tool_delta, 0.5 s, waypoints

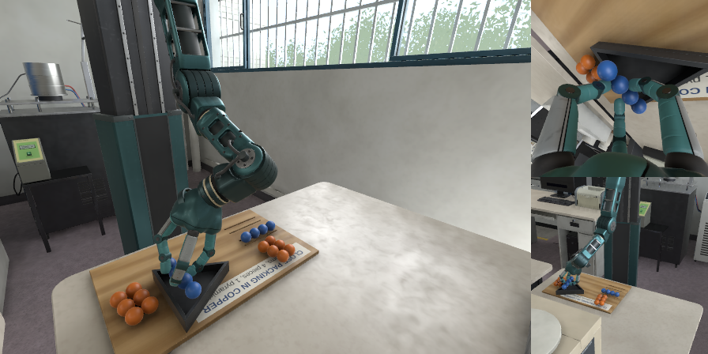R -159 330 373, -34 89 -30, 91 23 -35, 28, tips 0 -22 151, 20 12 152, -19 11 151. Base. Camera 396, 0 35 94, 100 -1 0

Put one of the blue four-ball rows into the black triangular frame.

R501498517498498515486t501505498i488489493m501504500 B500500500
